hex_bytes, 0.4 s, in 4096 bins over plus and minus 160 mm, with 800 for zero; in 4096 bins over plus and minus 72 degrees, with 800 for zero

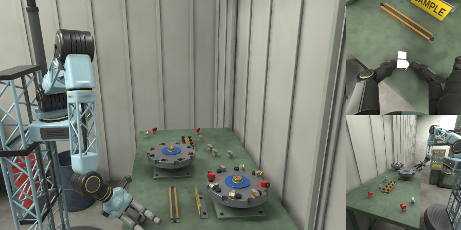R -158 720 961, 54 76 36, 61 -6 -79, 34, tips 0 -29 176, 30 125 157, 0 28 178, -30 125 157. Base. Camera 1595, -1 31 95, 100 3 0

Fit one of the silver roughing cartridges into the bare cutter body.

8208057DA800800800E988008877C48007AB8498006F17A78007BB843800800800
